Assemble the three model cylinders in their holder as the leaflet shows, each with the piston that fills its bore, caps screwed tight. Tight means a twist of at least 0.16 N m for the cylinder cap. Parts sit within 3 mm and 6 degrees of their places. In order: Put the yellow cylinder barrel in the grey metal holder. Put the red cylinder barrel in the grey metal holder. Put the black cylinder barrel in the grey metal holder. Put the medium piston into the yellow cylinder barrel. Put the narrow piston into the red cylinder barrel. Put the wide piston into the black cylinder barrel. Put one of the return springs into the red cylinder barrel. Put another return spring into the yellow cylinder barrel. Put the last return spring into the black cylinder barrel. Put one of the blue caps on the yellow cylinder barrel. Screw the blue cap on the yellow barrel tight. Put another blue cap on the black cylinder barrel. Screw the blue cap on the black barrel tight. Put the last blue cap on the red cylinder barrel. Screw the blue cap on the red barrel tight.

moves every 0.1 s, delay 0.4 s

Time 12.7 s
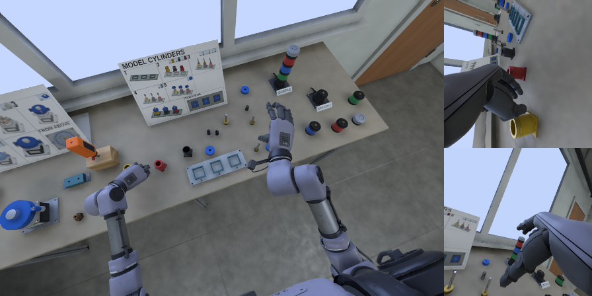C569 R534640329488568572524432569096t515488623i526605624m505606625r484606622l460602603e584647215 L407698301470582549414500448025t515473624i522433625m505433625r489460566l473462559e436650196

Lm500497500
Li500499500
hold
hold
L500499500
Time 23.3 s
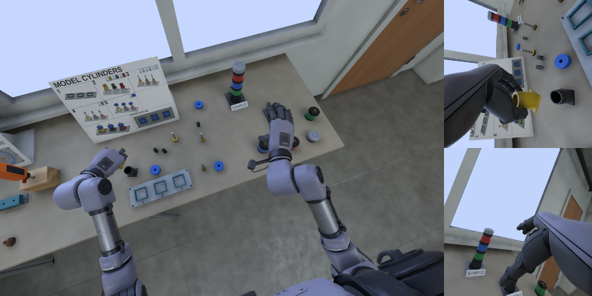C568 R540641332486568572523432569096t515488623i526605624m505606625r484606622l460602603e593648219 L401671305454580538437500423031t514478624i522431625m505433625r488457556l472460551e443650201

B501449500
Lt503483496i499511497m500506498 B501455500
B501464500
B501471500
B500481500
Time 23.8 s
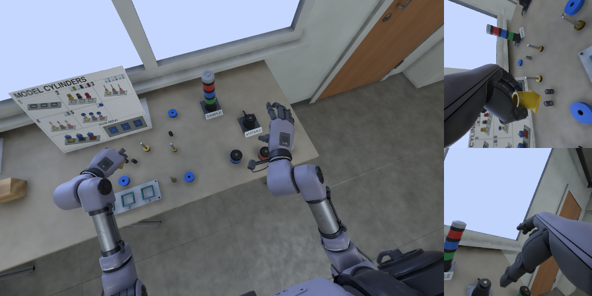C569 R541641327488568572524432569096t515488623i526605624m505606625r484606622l460602603e592649213 L402672303455580539435500424031t514478624i522431625m505433625r488457556l472460551e441651198

B500490500
hold
hold
hold
hold
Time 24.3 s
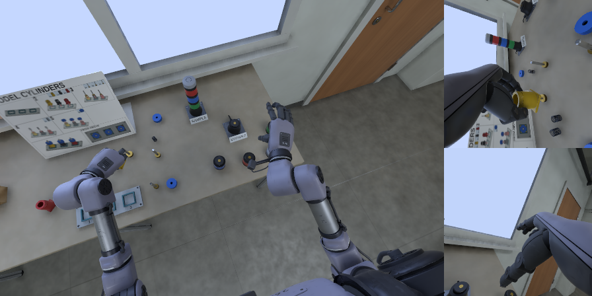C568 R537641335487568572523432569096t515488623i526605624m505606625r484606622l460602603e588648221 L397671309455580538436500423031t515478624i522431625m505433625r488457556l472460551e438650205

hold
L492503490500496500500
L483507479500492500500
L474512467500489500500
L468514461500486500500
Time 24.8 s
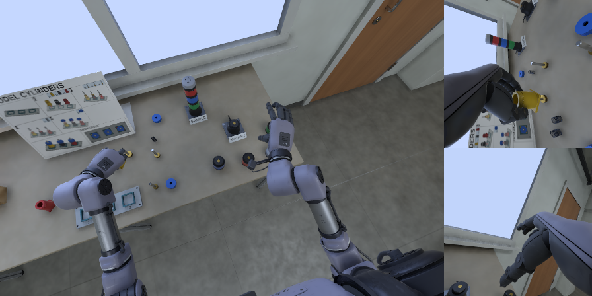C568 R536641334487568572523432569096t515488623i526605624m505606625r484606622l460602603e588648221 L397671309455580538436500423031t515478624i522431625m505433625r488457556l472460551e437650205

L465515458500484500500
L465515458500484500500
L466515458501485500500
L465515457500485500500
L466516458500485500500
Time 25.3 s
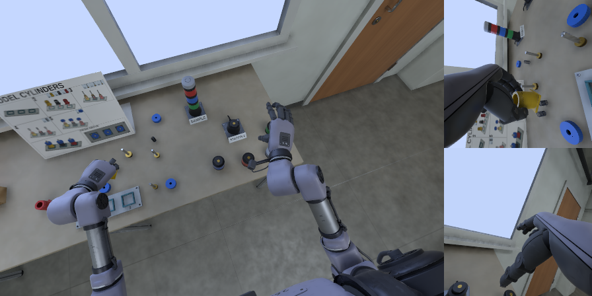C568 R536641334487568572523432569096t515488623i526605624m505606625r484606622l460602603e588648221 L387675297450581531448500415031t515478624i522431625m505433625r488457556l472460551e431649192

L467517461500485501500t501483497
L473519467500487501500
L480520475500490500500
L489519487
L496515496
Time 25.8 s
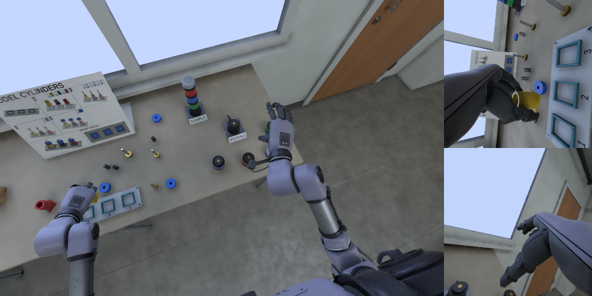C568 R542639330487568572524432569096t515488623i526605624m505606625r484606622l460602603e593647216 L374682271444581517473501404031t515478624i522431625m505433625r488457556l472460551e424639166

L500508500
L501503500
hold
hold
hold
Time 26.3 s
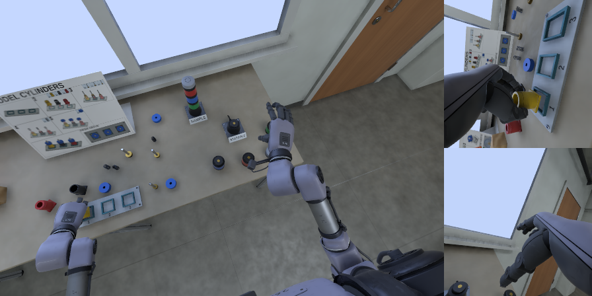C568 R536641334487568572523432569096t515488623i526605624m505606625r484606622l460602603e588648221 L359693263442581508487501401031t515478625i522431625m505433625r488457556l472460551e418638165

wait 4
L499500500
hold
hold
hold
L499500500500499499500
L498500500499499497500m500505499
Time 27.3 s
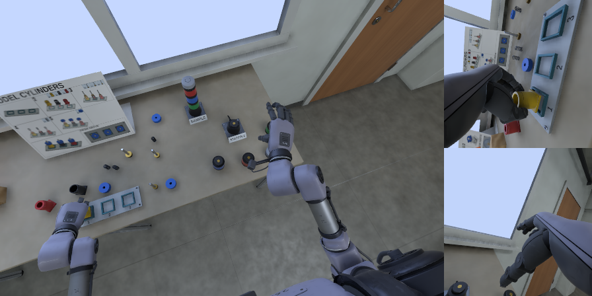C568 R536641334487568572523432569096t515488623i526605624m505606625r484606622l460602603e588648221 L359694263442581508487501401031t515478625i522431625m505433625r488457556l472460551e419639165

L497500499499500495500
L498500499499500495500
L499501499
L500502501
L500503501
L500503500
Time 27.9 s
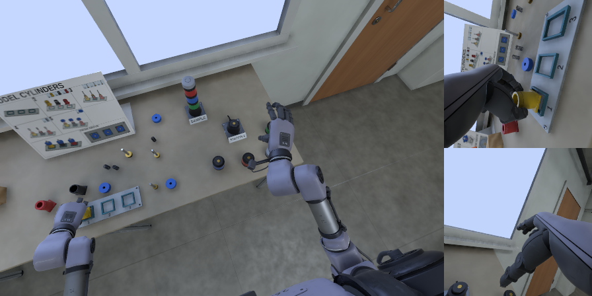C568 R536641334487568572523432569096t515488623i526605624m505606625r484606622l460602603e588648221 L359694263446584507488500401031t515478625i522431625m505433626r488457556l472460551e417638165

L500504499
L500504500
hold
hold
hold
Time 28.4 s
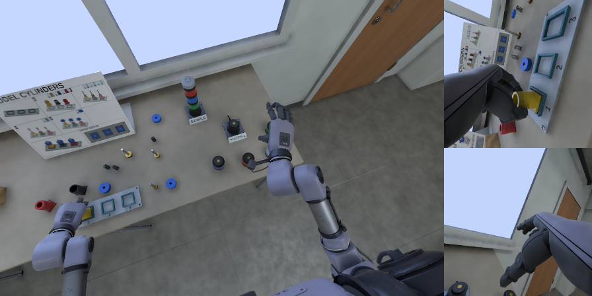C568 R536641334487568572523432569096t515488623i526605624m505606625r484606622l460602603e588648221 L359695263447585507488500401031t515478625i522431625m505433626r488457556l472460551e417638166

L500503500
L500505500
L500504500
hold
hold
Lt501492498i500506498m500503499
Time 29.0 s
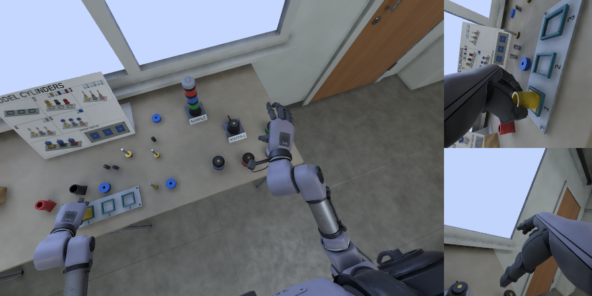C568 R536641334487568572523432569096t515488623i526605624m505606625r484606622l460602603e588648221 L359697263447585506488500401031t515478625i522431625m505433626r488457556l472460551e417638166

L500500499t499500500i500501500m500500501
L500499500t500501500i500499500m500499500
Lm500499500
L499498500t500501500i500499500m500499499
L500496500i500499500m500498500
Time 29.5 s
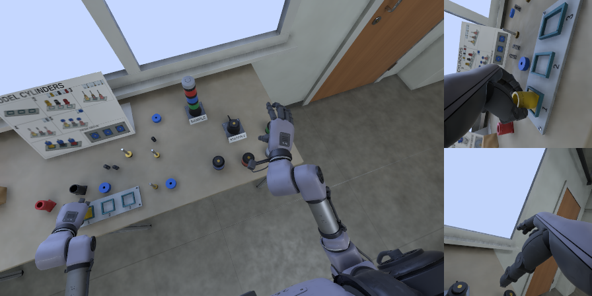C568 R536641334487568572523432569096t515488623i526605624m505606625r484606622l460602603e588648221 L359697263447585507488500401031t514478625i522431625m505433626r488457556l472460551e418639167

L500487500t500505500i500495500m500495500
L498477501t500507500i501492500m500490500r500502504l500501504
L486471502500499501500t501509500i501489500m500488500r500501505
L473471505500497501500i501491500m500490499r500501505l500501505
L461481508500496502500i500495500r500501506l500501504
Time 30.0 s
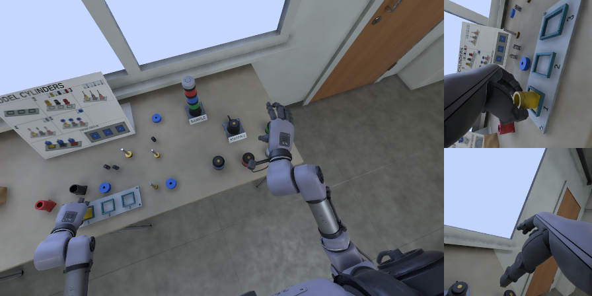C568 R536641334487568572523432569096t515488623i526605624m505606625r484606622l460602603e588648221 L359696263447585506488500401036t514480625i523429625m505431626r488457556l472460551e417638166

L454492510500495503500l500501504
L451500510500495503500m500499500r500501504l500501503
L449502510500495503500
L450504510500495503500
L453507509500495504500
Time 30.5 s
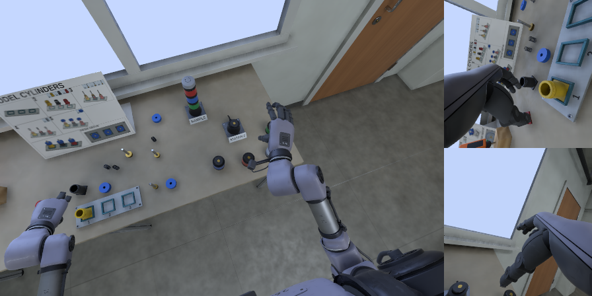C568 R536641334487568572523432569096t515488623i526605624m505606625r484606622l460602603e588648221 L346684265445583504492500400058t515490625i524417625m505417625r489459563l473462557e407632167

L461511508500495503500
L473514506500497502500
L486515503
L496512501
L500508500
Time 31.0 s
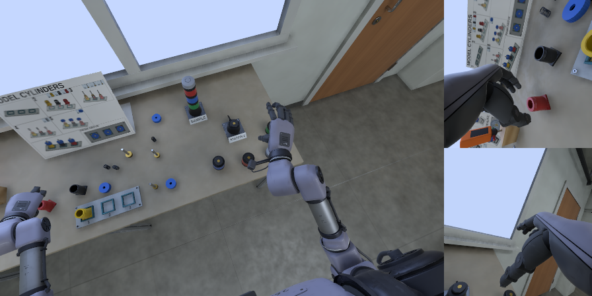C568 R536641334487568572523432569096t515488623i526605624m505606625r484606622l460602603e588648221 L321686269441581499501500400058t515490625i524417625m505417625r489460566l473462559e402632185

hold
hold
hold
hold
hold
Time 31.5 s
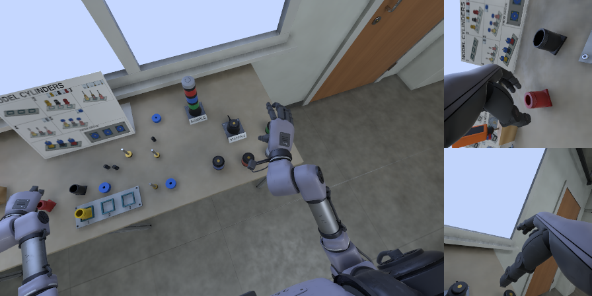C568 R536641334487568572523432569096t515488623i526605624m505606625r484606622l460602603e588648221 L315691271440580498503500400058t515490625i524417625m505417625r489460566l473462559e402633194

hold
L501510499t500497500i500504500m500503500
L501520499500499500500t500495500i500505500m500505500
L501521500i500505500
L500515501t500496500i500505500m500505500
L499508500t500496500i500505500m500505500
Lt500496500i500505500m500505500
Lt500496500i500505500m500505500
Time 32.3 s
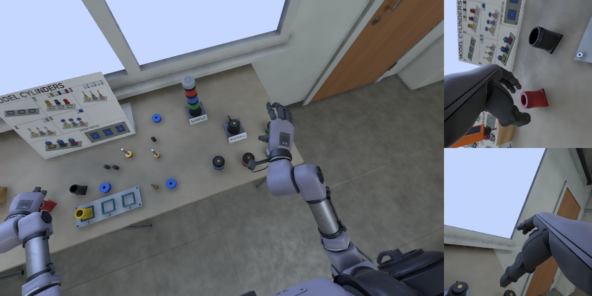C568 R536641334487568572523432569096t515488623i526605624m505606625r484606622l460602603e588648221 L316695270440580498503500400054t515488625i524420625m505419625r489460566l473462559e403634196

Lt500495500i500505500m500505500
Lt500495500i500505500m500505500
Lt500495500i500505500m500504500
Lt500500499i500501500m500505500
Lm500505500
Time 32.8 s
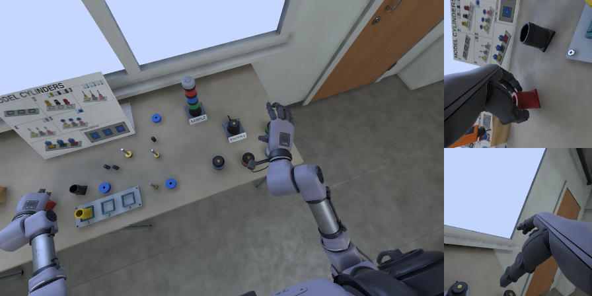C568 R536641334487568572523432569096t515488623i526605624m505606625r484606622l460602603e588648221 L315699270440580498504500400040t515482625i523427625m505427625r489460566l473462559e404635199

Lt500495499i500503500m500501500
Lt500487498i500506499m500502499r500500498l500500499
Lt500486498r500500497l500500497
Lt501486498i500506498m500504498
Li499507498m500505498r500500497
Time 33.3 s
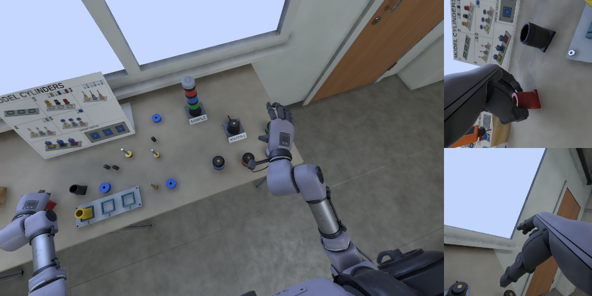C568 R536641334487568572523432569096t515488623i526605624m505606625r484606622l460602603e588648221 L316699270440580498504500400034t515480624i523430626m505433625r489460566l473462559e404635199

Lr500500497l500500498
L500498500l500500498
L500487500r500500497l500500498
L501473500l500499498
L505460500500502500500
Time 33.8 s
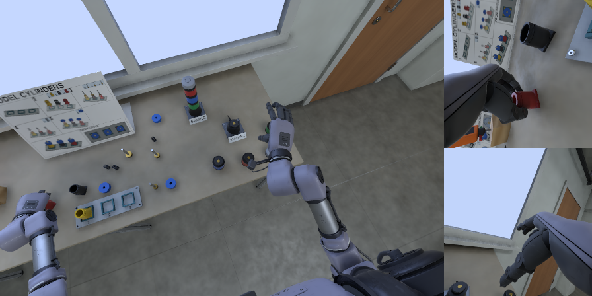C568 R536641334487568572523432569096t515488623i526605624m505606625r484606622l460602603e588648221 L316699270440580498504500400031t515477624i522430625m505432625r489459563l473462556e404635199

L513455500500504500500r500499498l500499498
L529463501500508500500t502486497i499508498m500506498r500499498l500499498
L545476502500513500500t502484496i499509498m500507497
L555489502500516499500t502482495i499510497m500508497r500499499l500499499
L556497503500516499500t502482496
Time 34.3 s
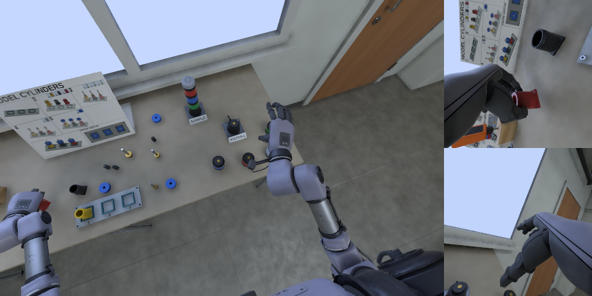C568 R536641334487568572523432569096t515488623i526605624m505606625r484606622l460602603e588648221 L316689270440580498503500400031t515477625i522431625m505432625r488459559l473461553e402633192

L556500503500516499500r500499499
L556501503501516499500t502483496i499510498
L556501502501516499500
L557501503500517498500
L557501503500517498500
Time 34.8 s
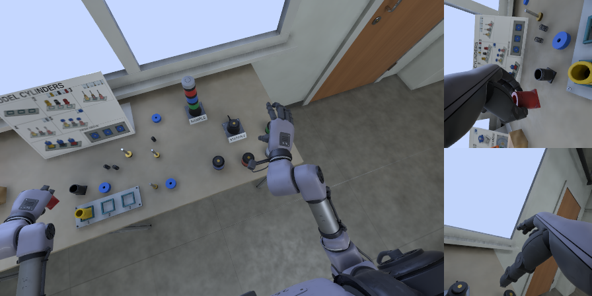C568 R542639330488568572524432569096t515488623i526605624m505606625r484606622l460602603e593647216 L344676269440579512481500402030t515477624i522431625m505433625r488458556l472460551e406628171

L556500503500516499500
L555501503500516499500
L556503503500517499500
L553511503500516499500
L548519503500514499500
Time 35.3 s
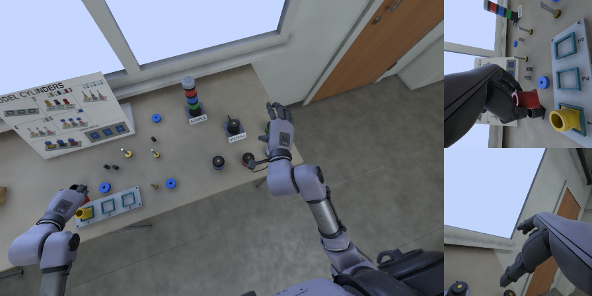C568 R536641334487568572523432569096t515488623i526605624m505606625r484606622l460602603e588648221 L368678274447580528454501411030t515477624i522431625m505433625r488457556l472460551e409632165

L532529503500509499500
L515533502500504499500
L503528500
L500518500
L500508500
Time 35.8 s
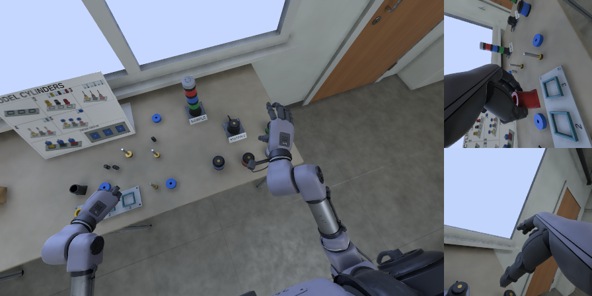C568 R536641334487568572523432569096t515488623i526605624m505606625r484606622l460602603e588648221 L395682276456580541432500426030t515477624i522431625m505433625r488457556l472460551e424641164

L500503500
hold
hold
hold
hold
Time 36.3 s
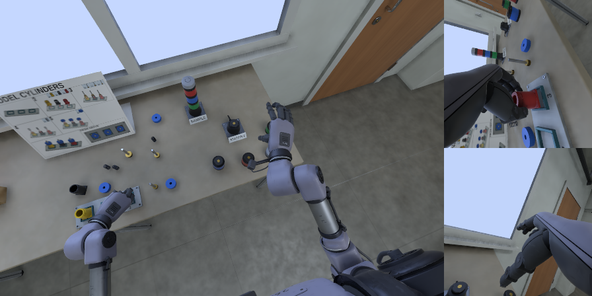C568 R536641334487568572523432569096t515488623i526605624m505606625r484606622l460602603e588648221 L399694277458580542430501429030t515477624i522431625m505433625r488457556l472460551e432645167

hold
L500500500499501499500
L500500500498501499500
L499500500498501498500
L500500500498500498500
L500501500498500499500
L501502501
L500503501
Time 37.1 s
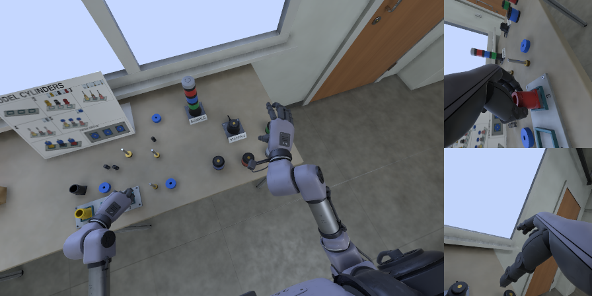C568 R536641334487568572523432569096t515488623i526605624m505606625r484606622l460602603e588648221 L399694277459581542429501429030t515477624i522431625m505433625r488457556l472460551e431645167

L500503500
L500503500
L500504500
hold
hold
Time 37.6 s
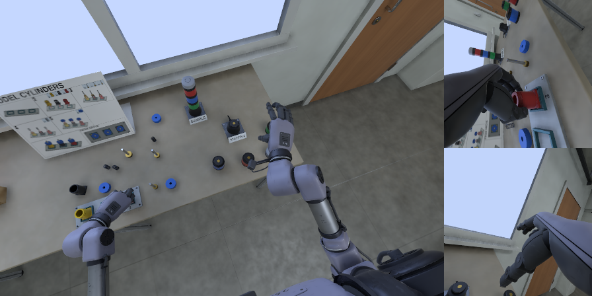C568 R536641334487568572523432569096t515488623i526605624m505606625r484606622l460602603e588648221 L399695277461583540429500430030t515477624i522431625m505433625r488457556l472460551e430645169

hold
L500502500
L500505500
hold
hold
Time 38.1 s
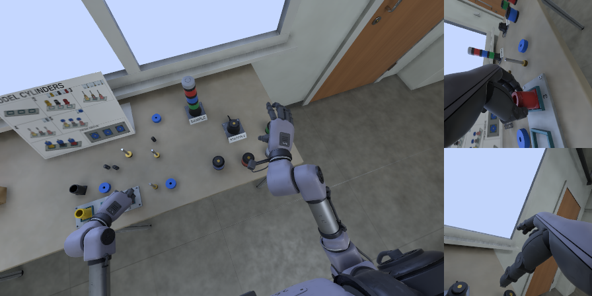C568 R536641334487568572523432569096t515488623i526605624m505606625r484606622l460602603e588648221 L399696277461583540429500430030t515477624i522431625m505433625r488457556l472460551e431645169

hold
Lt501487497i499508498m500505498
Lt500496499i500503499m500502499
L500499499t500501500i500499500m500499500
hold
L500498500i500499500m500499500
L500496501t500501500i500499500m500499500
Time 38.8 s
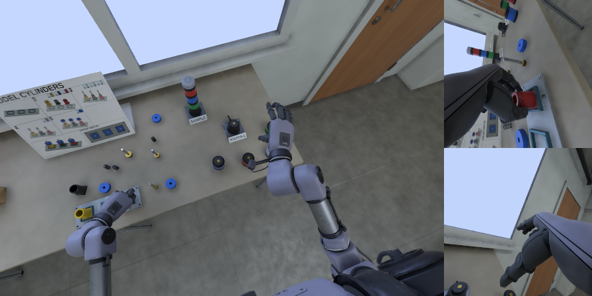C568 R536641334487568572523432569096t515488623i526605624m505606625r484606622l460602603e588648221 L399698277461583540429500430030t515477624i522431625m505433625r488457556l472460551e431645169

L500487501t500503500i500497500m500497500
L497477500t500507500i501494500m500493500r500501503l500501502
L486471502500498500500t500508500i501491500m500490500r500502506l500501504
L474471505501496501500t500509500i501490500m500489501r500502508l500501504
L461480508501494501500t500505500l500501505
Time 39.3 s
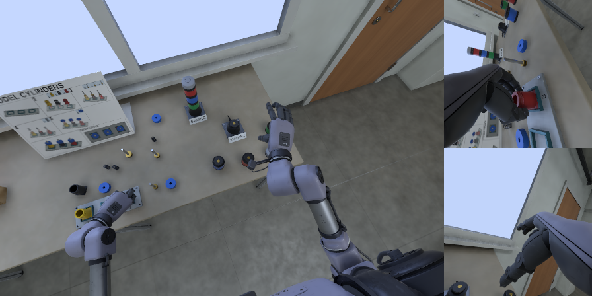C568 R536641334487568572523432569096t515488623i526605624m505606625r484606622l460602603e588648221 L399697277461583540429500430034t515479625i523429625m505431625r488457556l472460551e431645169

L453491509501492501500i500497500m500496500r500501504l500501504
L450499510501492501500l500501504
L449501510501492501500r500500502
L449502510500492501500
L449502510500491502500
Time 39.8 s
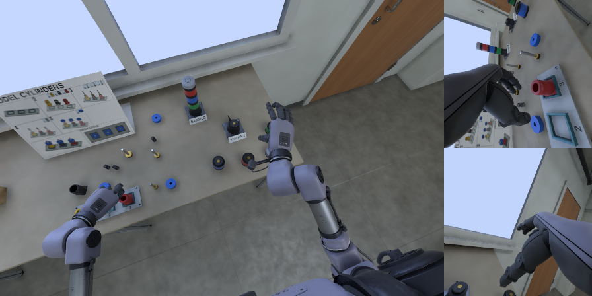C568 R536641334487568572523432569096t515488623i526605624m505606625r484606622l460602603e588648221 L390684278458582538433500426056t515489625i524417626m505418626r489460563l473461556e419640168

L451504510501491502500
L454506509501492501500
L462509507501494501500
L472512506500495501500
L486515503
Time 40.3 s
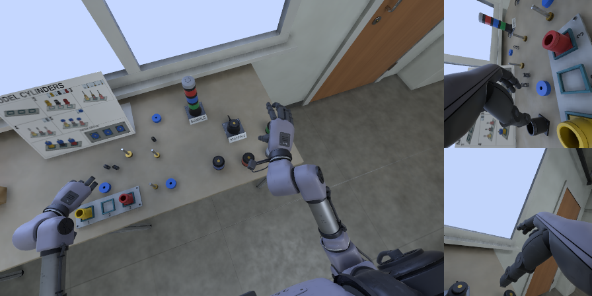C568 R536641334487568572523432569096t515488623i526605624m505606625r484606622l460602603e588648221 L363684283452582532444500417058t515490625i524417626m505417625r489460566l473462560e408636178

L496513501500499501500
hold
L501503500
hold
L500500500
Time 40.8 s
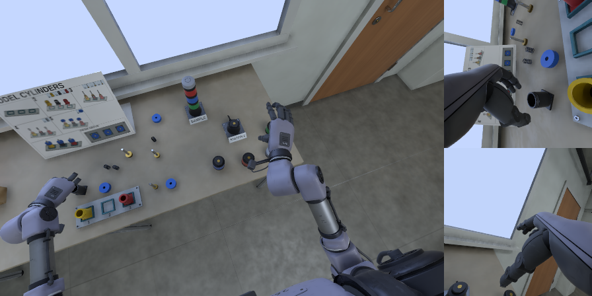C568 R536641334487568572523432569096t515488623i526605624m505606625r484606622l460602603e588648221 L345689287448581528453500412058t515490625i524417626m505417625r489460566l473462560e405635189

hold
hold
hold
L500510500t500497500i500503500m500503500
L500520500t500495500i500505500m500505500
L500521501
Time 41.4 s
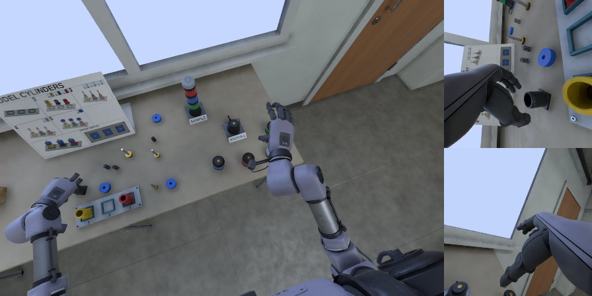C568 R536641334487568572523432569096t515488623i526605624m505606625r484606622l460602603e588648221 L345691286448580528453500412058t515490625i524417626m505417625r489460566l473462560e406636189

L500516501t500496500i500505500m500505500
L500508500t500496500i500505500m500505500
Lt500496500i500505500m500505500
Lt500496500i499505500m500505500
Lt500496500i499506500m500505500
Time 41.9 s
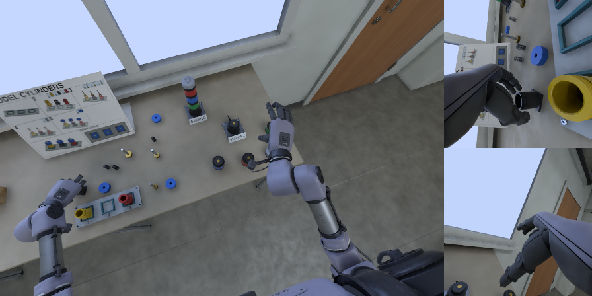C568 R536641334487568572523432569096t515488623i526605624m505606625r484606622l460602603e588648221 L345698287448580528453500412049t515486625i523421626m505422625r489460566l473462560e407637192

Lt500496500i499505500m500505500
Lt500495500i499506500m500505500
Lt500500499i500501500m500505500
Lt500499500i500502500m500501500
Lt500492499i500505499m500502499r500500499l500500499
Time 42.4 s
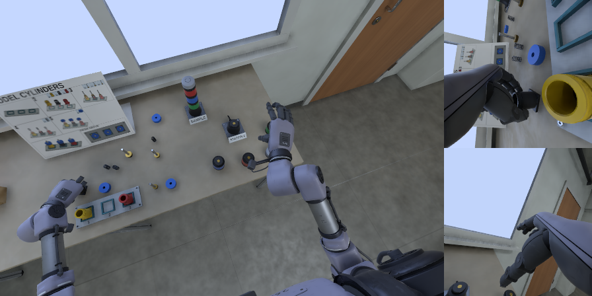C568 R536641334487568572523432569096t515488623i526605624m505606625r484606622l460602603e588648221 L345699287448580528453500412036t515480625i523429626m505429625r489460566l473462560e408638193

Lt501484497i499507498m500504498r500500497l500500497
hold
Li499508498m500506498r500500497
Li499509498r500500497l500500498
Ll500500498
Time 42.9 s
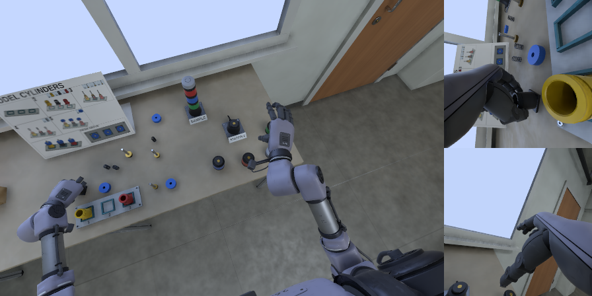C568 R536641334487568572523432569096t515488623i526605624m505606625r484606622l460602603e588648221 L345699287448580528453500412033t515480625i522431626m505432625r489460566l473462559e408638193

L500498500r500500497l500500498
L500488500r500499497l500500498
L501476499
L506466496500498500500r500499497l500499498
L516462492500496500500
L530471486500492500500t501486497r500499498l500499498
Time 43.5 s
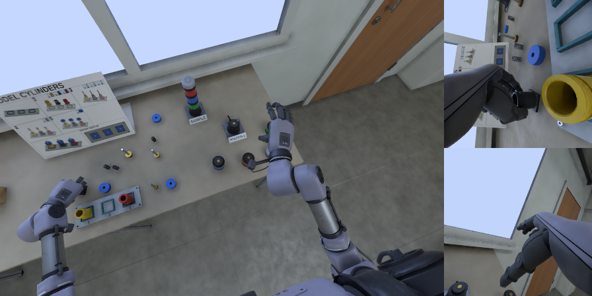C568 R536641334487568572523432569096t515488623i526605624m505606625r484606622l460602603e588648221 L345699287448580528453500412031t515478624i522431626m505433625r489460561l473462555e408638193

L541483481500489500500t502484497i499510498m500507498
L548494478500487499500t502482496r500499499l500499499
L548500478500487499500i499511497m500508497
L546506479500488500500l500499499
L544512480500488500500
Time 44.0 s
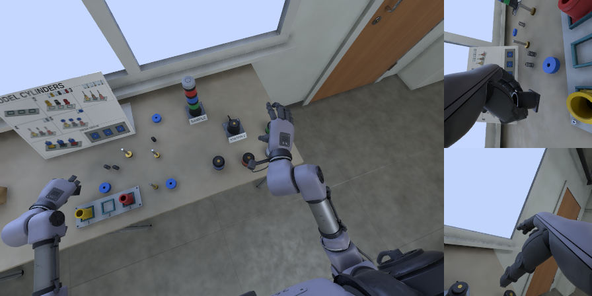C568 R536641334487568572523432569096t515488623i526605624m505606625r484606622l460602603e588648221 L351684283446580525458500409031t515478624i522431626m505433625r488458556l473461552e407636181

L530520487500492500500
L516526493500496500500
L504523498
L500516499
L500508500
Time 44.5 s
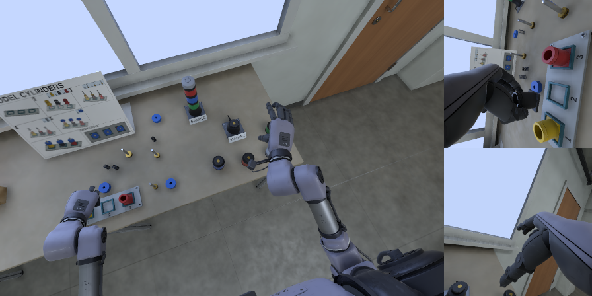C568 R536641334487568572523432569096t515488623i526605624m505606625r484606622l460602603e588648221 L375684272442581512479500402031t515478624i522432626m505433625r488457556l472460551e428644169

hold
hold
hold
hold
hold
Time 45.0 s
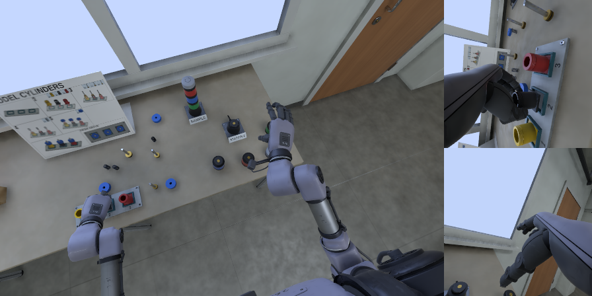C568 R536641334487568572523432569096t515488623i526605624m505606625r484606622l460602603e588648221 L379694270442581510483500401031t515478624i522432626m505433625r488457556l472460551e437647170

hold
L499500500500500499500
L499501500500501498500
L499502500500501498500
L499503500
L500503500
L500503500
L500503500
L500503500
